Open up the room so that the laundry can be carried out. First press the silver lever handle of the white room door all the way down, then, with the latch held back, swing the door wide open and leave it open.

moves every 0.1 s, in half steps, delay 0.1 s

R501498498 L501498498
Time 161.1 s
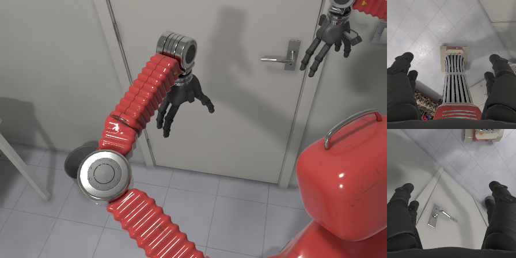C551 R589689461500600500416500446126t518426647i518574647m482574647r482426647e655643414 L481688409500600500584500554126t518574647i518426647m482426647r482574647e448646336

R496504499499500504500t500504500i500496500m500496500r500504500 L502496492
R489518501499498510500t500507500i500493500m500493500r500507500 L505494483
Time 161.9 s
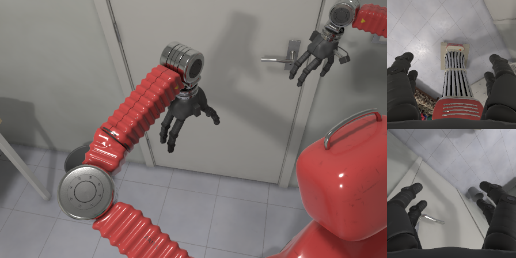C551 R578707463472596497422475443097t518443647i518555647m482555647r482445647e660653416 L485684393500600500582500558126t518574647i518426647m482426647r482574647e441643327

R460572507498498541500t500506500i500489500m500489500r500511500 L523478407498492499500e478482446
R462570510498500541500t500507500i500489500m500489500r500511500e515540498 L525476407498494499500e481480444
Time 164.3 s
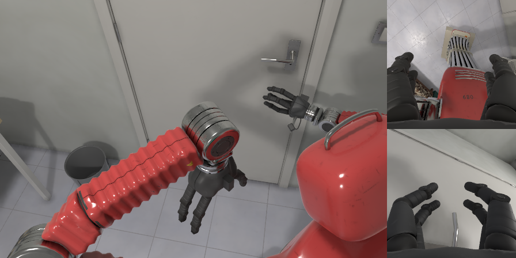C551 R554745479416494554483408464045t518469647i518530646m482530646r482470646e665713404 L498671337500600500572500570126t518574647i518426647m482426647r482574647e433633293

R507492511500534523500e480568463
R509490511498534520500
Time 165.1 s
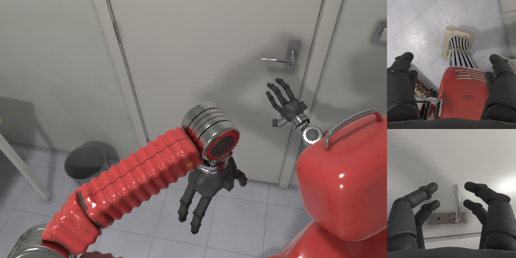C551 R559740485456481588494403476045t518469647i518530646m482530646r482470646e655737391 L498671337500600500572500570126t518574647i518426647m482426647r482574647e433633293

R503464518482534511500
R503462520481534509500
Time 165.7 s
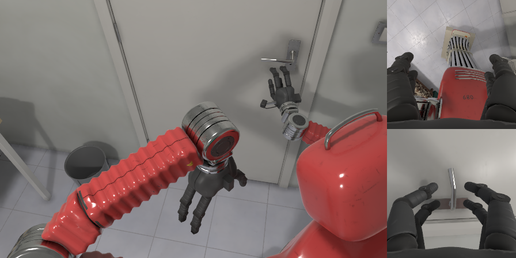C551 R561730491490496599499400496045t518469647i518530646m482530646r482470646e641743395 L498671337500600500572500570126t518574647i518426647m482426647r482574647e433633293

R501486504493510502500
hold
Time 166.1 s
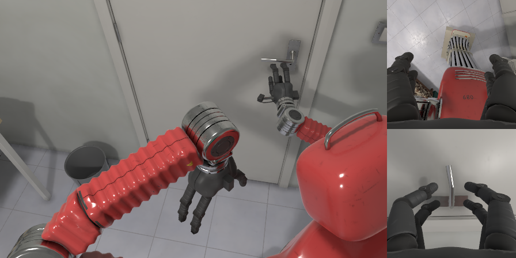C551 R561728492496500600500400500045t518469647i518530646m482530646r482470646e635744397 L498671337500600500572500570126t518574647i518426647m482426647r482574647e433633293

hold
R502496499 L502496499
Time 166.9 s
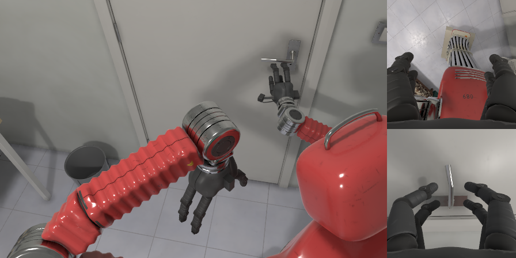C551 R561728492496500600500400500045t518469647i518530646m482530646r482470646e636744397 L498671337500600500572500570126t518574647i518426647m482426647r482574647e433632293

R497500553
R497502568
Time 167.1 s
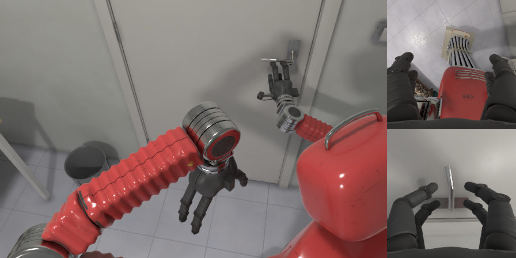C551 R561728496496500600500400500045t518469647i518530646m482530646r482470646e635743398 L499671337500600500572500570126t518574647i518426647m482426647r482574647e433632293

R496502570
R498500564
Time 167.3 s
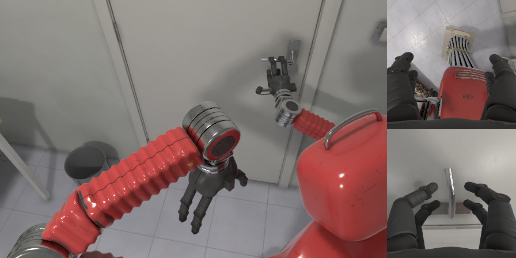C551 R561729504496500600500400500045t518469647i518530646m482530646r482470646e632742400 L498671337500600500572500570126t518574647i518426647m482426647r482574647e433632293

R497504553
R498510543
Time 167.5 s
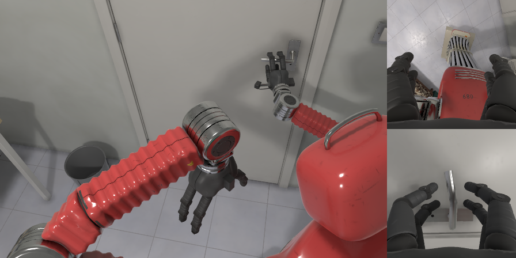C551 R560729510496500600500400500045t518469647i518530646m482530646r482470646e629740403 L499671337500600500572500570126t518574647i518426647m482426647r482574647e433632293

R499522531
R501532517499500498500
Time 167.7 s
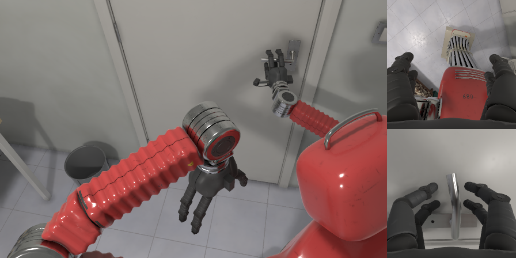C551 R560731515496500600500400500045t518469647i518530646m482530646r482470646e627739405 L498671337500600500572500570126t518574647i518426647m482426647r482574647e433632293

R505536506497500489500
R506532500496500480500
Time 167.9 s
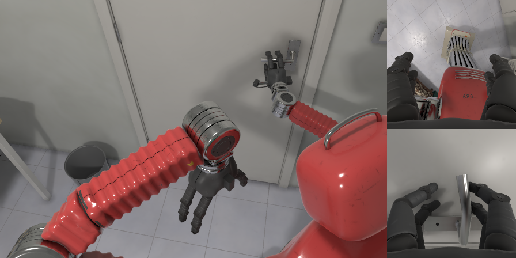C551 R560735516496500600499400500045t518469647i518530646m482530646r482470646e626739405 L498671337500600500572500570126t518574647i518426647m482426647r482574647e433632293

R511534497494500471500
R516536494492500464500
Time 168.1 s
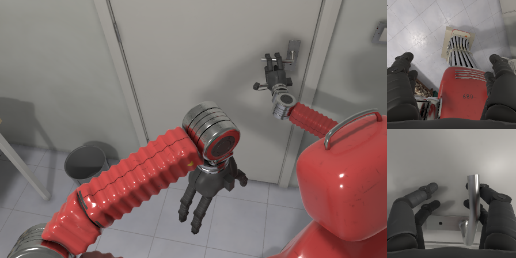C551 R561737516496502600491400502049t518469647i518534647m482532646r482470646e626739405 L499671337500600500572500570126t518574647i518426647m482426647r482574647e433632293

R520538496490500462500i500495500
R524538495490500462500i500494500
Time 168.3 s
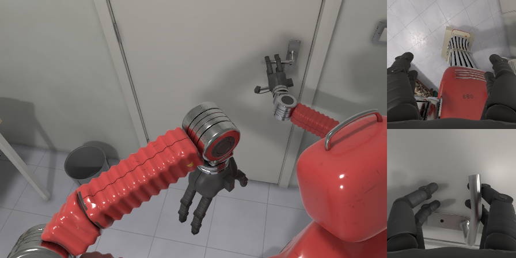C551 R562741516497506600477403505050t518469647i518536647m482534646r482470646e628738406 L498671337500600500572500570126t518574647i518426647m482426647r482574647e433632293

R529536494492500462500i500493500m500495500
R531536493490500462500i500491500m500493501
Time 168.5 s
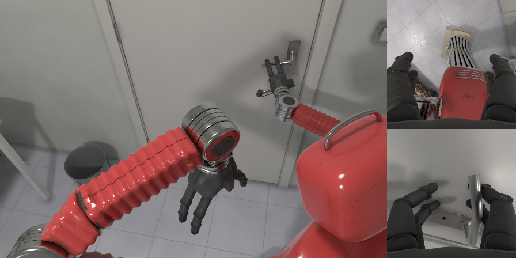C551 R564744515497509600465407508051t518469647i518536647m482536646r482470646e630737406 L498671337500600500572500570126t518574647i518426647m482426647r482574647e433632293

R536534492492500462500i500490499m500491500
R538532490492500464500i500490499m500489500
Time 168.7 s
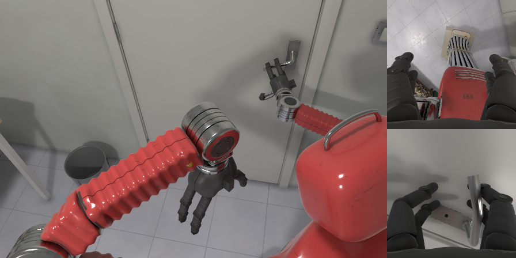C551 R567746515499512599453413510050t518469647i518536647m482538647r482470646e632736407 L498671337500600500572500570126t518574647i518426647m482426647r482574647e433632293

R536528492494500471500i500489499m500487499
R529522494495502482500i500490499m500485499
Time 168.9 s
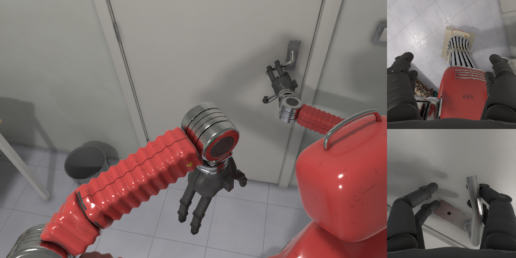C551 R569749514500515599442419513048t518469647i518534647m482539647r482470646e635735407 L498671337500600500572500570126t518574647i518426647m482426647r482574647e433632293

R524518495497502491500m500484499
R522520496i500487499m500482498
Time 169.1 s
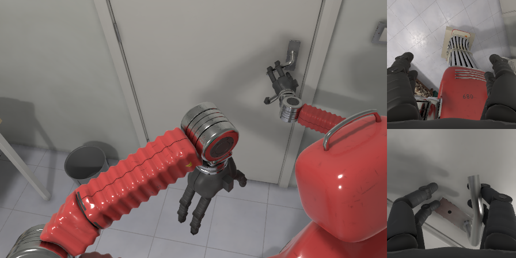C551 R570749514501517599438423514050t518469647i518536647m482539647r482470646e636734408 L498671337500600500572500570126t518574647i518426647m482426647r482574647e433632293

R520520497501500498500m500481498
Ri500485499m500479498
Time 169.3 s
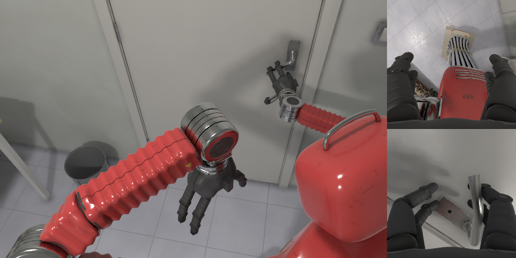C551 R570749514502517599437423514051t518469647i518536647m482538647r482470646e636733408 L498671337500600500572500570126t518574647i518426647m482426647r482574647e433632293

Ri500484498m500479498
R520520496i500483498m500478497
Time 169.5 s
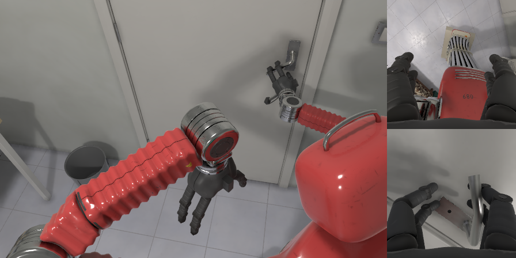C551 R570748514502517599437424514051t518469647i518536647m482537647r482470646e636733408 L498671336500600500572500570126t518574647i518426647m482426647r482574647e433632293

R519520487i500482498m500477497
R516522475500504500500i500482497m500477496
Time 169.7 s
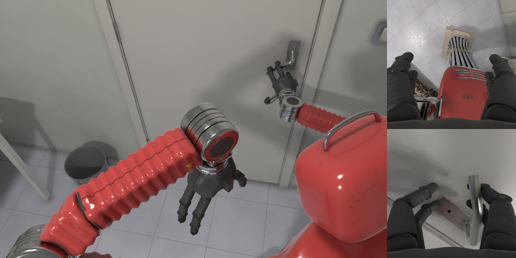C551 R570748514502517599437424514049t518469647i518535647m482536647r482470646e636733408 L498671337500600500572500570126t518574647i518426647m482426647r482574647e433632293

R507522454502508501500i500482497m500477497
R502522436502510501500i500482497m500477497
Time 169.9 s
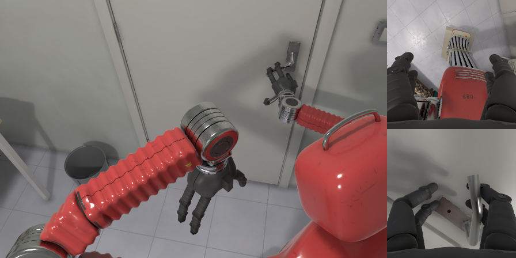C551 R569748511504517598437424516049t518469647i518534647m482535646r482470646e636734407 L498671337500600500572500570126t518574647i518426647m482426647r482574647e433632293

R493522417502512501500i500482497m500477497
R487524402502516501500i500482497m500477496
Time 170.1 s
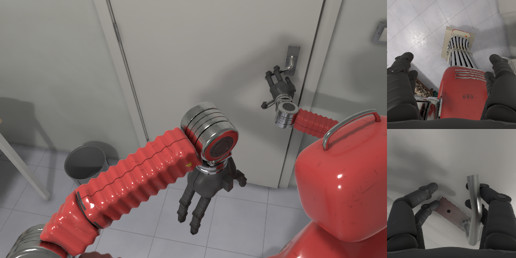C551 R567748505507517598438424518048t518469647i518533646m482534646r482470646e634736406 L498671337500600500572500570126t518574647i518426647m482426647r482574647e433632293

R479524394502518501500i500482497m500476496
R476524391500518500500i500482497
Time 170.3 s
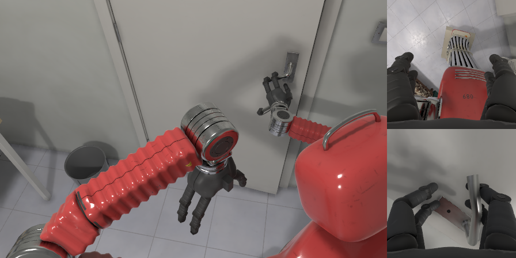C551 R564748496513517598439423521047t518469647i518533646m482534646r482470646e632739403 L498671337500600500572500570126t518574647i518426647m482426647r482574647e433632293

R473524392500518500500i500482497m500476496
R469522393502518501500e453536463
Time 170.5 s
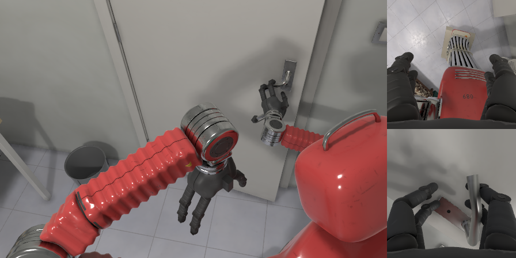C551 R559748485519517597441423526047t518469647i518532646m482533646r482470646e626743400 L498671337500600500572500570126t518574647i518426647m482426647r482574647e433632293

R461520399505518506500i500481497m500475496e444534465
R456516408507516511500
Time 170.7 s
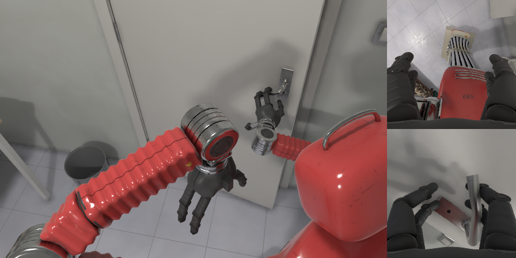C551 R554748476526517595443423529047t518469647i518532646m482533646r482470646e620747397 L498671337500600500572500570126t518574647i518426647m482426647r482574647e433632293

R457508433513512520500
R460500459519510528500m500476496
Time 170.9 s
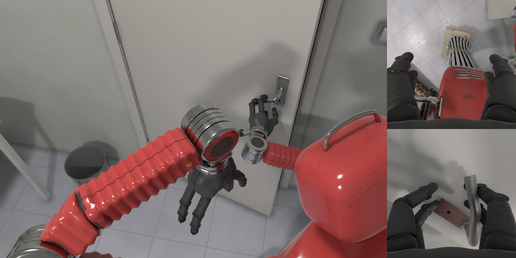C551 R548748468530516594449420530042t518469647i518528646m482531646r482470646e612750395 L498671337500600500572500570126t518574647i518426647m482426647r482574647e433632293

R466490482523506534500i500489497m500479496
R471480493525504536500i500496499
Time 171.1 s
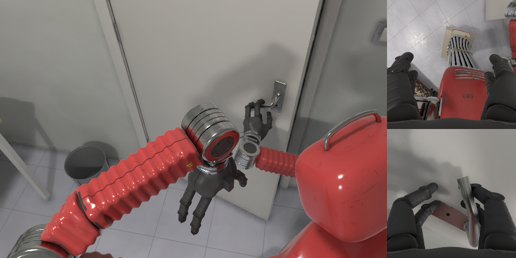C551 R544747465532513594459413526033t518469647i518519645m482524646r482470646e606751392 L498671337500600500572500570126t518574647i518426647m482426647r482574647e433632293

R475476499525502536500i500501500m500487497
R479474502523500536500i500504501m500491498
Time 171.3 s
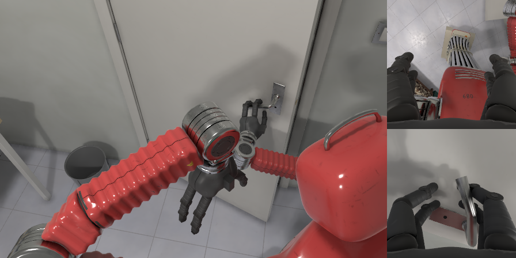C551 R540744465532509594470407519032t518469647i518517644m482520645r482470646e601751391 L498671337500600500572500570126t518574647i518426647m482426647r482574647e433632293

R482472503523498536500i500506501m500494499e489496503
R486472504521498533500i500507501m500496499e493494504
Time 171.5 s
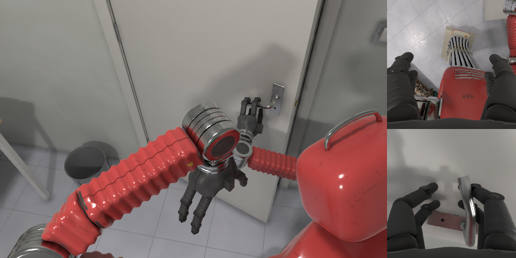C551 R538740465531506595482402512035t518469647i518520645m482520645r482470646e599751391 L498671337500600500572500570126t518574647i518426647m482426647r482574647e433632293

R491476503519500528500i500507501m500498500e493496502
R494484500513500520500i500507501m500500501
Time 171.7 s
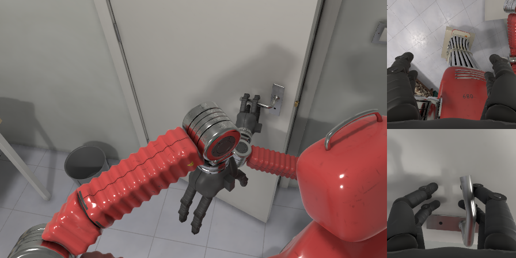C551 R537737466530502595493400505039t518469647i518524646m482520645r482470646e598750391 L499671337500600500572500570126t518574647i518426647m482426647r482574647e433632293

R498492499507500511500m500501501
Rm500502500
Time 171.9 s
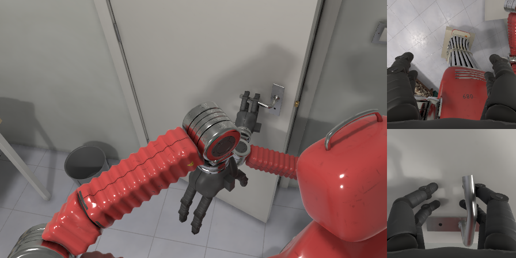C551 R536736466530501595499400501043t518469647i518528646m482523646r482470646e597750392 L499671337500600500572500570126t518574647i518426647m482426647r482574647e433632293

Rm500503500
Ri500501500m500504500
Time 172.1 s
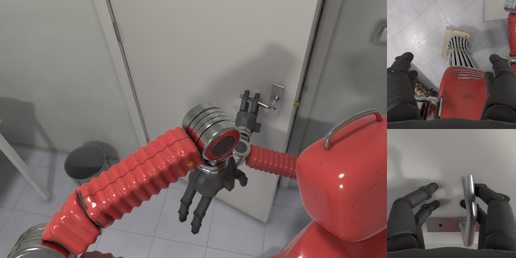C551 R536736466530500595500400501044t518469647i518530646m482524646r482470646e597750391 L498671337500600500572500570126t518574647i518426647m482426647r482574647e433632293

R501496498502498501500m500504500
R503488497502494501500m500504500
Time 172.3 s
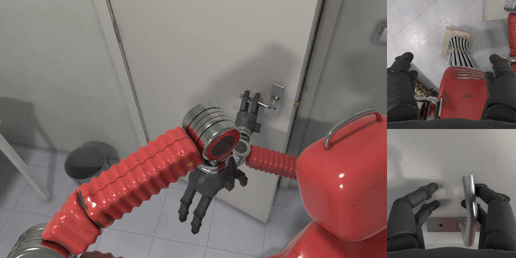C551 R536736466530500595500400500045t518469647i518530646m482526646r482470646e597750391 L498671337500600500572500570126t518574647i518426647m482426647r482574647e433632293

R510478488500488500500m500504500
R531466467500482500500
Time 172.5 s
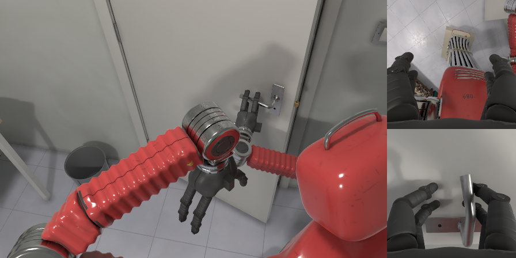C551 R536735466528500596500400500045t518469647i518530646m482529646r482470646e598750392 L498671337500600500572500570126t518574647i518426647m482426647r482574647e433632293

R552460442500476500500
R570474425502472501500e622510484
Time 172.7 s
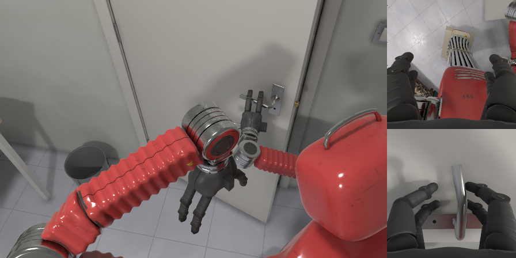C551 R540731462521500598500400500045t518469647i518530646m482530646r482470646e604751391 L498671337500600500572500570126t518574647i518426647m482426647r482574647e433632293

R578492419504470501500e644500480
R580510426510468501500
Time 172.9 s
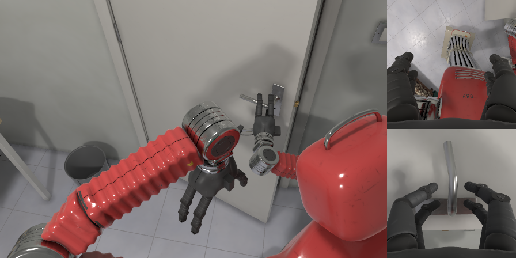C551 R547729453510500600500400500045t518469647i518531646m482531646r482470646e616752389 L499671337500600500572500570126t518574647i518426647m482426647r482574647e433632293

R580518434516466501500
R580520447520466502500
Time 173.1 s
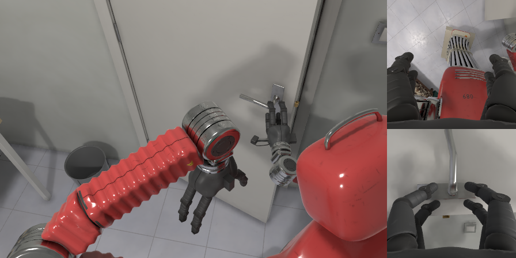C551 R555730446498496600501400496045t518469647i518531646m482531646r482470646e631751387 L498671337500600500572500570126t518574647i518426647m482426647r482574647e433632293

R583516460520466502500
R589510482516466501500e653396489
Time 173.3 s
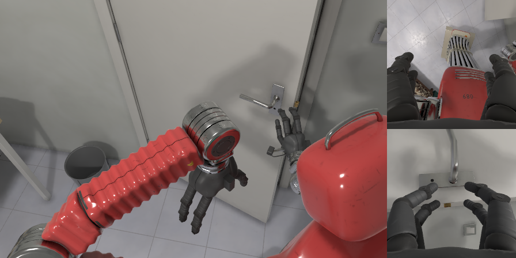C551 R562732441486489598502401489045t518469647i518531646m482531646r482470646e649746385 L499671337500600500572500570126t518574647i518426647m482426647r482574647e433632293

R596500507513466498500e644374486
R596490537512468495500e623358494
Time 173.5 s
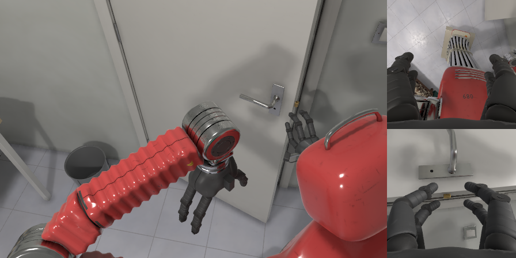C551 R571733439473484595504401484045t518469647i518531646m482531646r482470646e665735384 L498671337500600500572500570126t518574647i518426647m482426647r482574647e433632293

R588482561512470493500e590348514
R572476582511476491500e552348542
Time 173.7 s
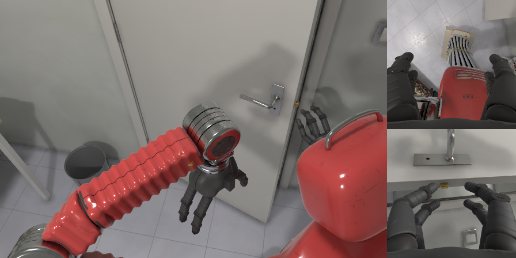C551 R581732443462481590504402481045t518469647i518531646m482531646r482470646e678720383 L499671337500600500572500570126t518574647i518426647m482426647r482574647e433632293

R560468595509476490500
R541456600509476492500
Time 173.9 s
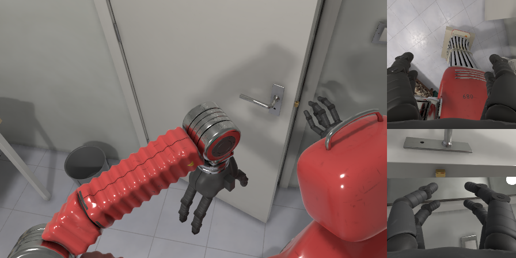C551 R588729452453479586502403477045t518469647i518531646m482531646r482470646e684704387 L499671337500600500572500570126t518574647i518426647m482426647r482574647e433632293

R521444598508474494500
R490432583506470495500
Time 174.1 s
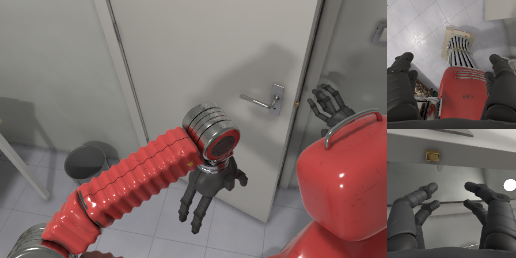C551 R591725463444478580502403474045t518469647i518531646m482531646r482470646e684688394 L499671337500600500572500570126t518574647i518426647m482426647r482574647e433632293

R462424564504466495500
R437420544503464497500
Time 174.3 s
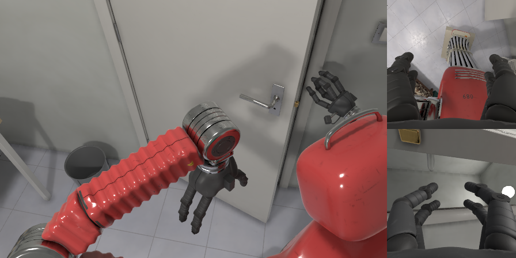C551 R589718470435477573503404473045t518469647i518531646m482531646r482470646e682679398 L499671337500600500572500570126t518574647i518426647m482426647r482574647e433632293

R424422525502464499500
R425436499501468498500
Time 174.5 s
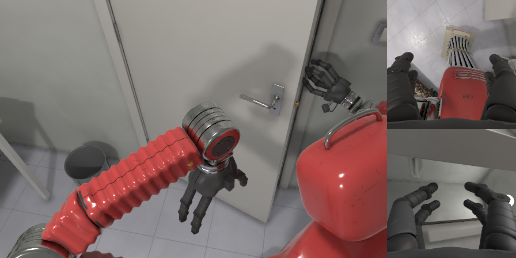C551 R581710474426477563506404472045t518469647i518531646m482531646r482470646e682677399 L498671337500600500572500570126t518574647i518426647m482426647r482574647e433632293

R432452476501472496500
R440470457501476498500
